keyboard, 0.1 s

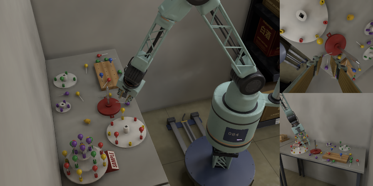R -82 1278 1301, -19 89 42, -83 -37 41, 34. Base. Camera 1397, 0 69 72, 100 0 0

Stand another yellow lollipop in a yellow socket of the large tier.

> a8 f6 w15 k3 e1 l1
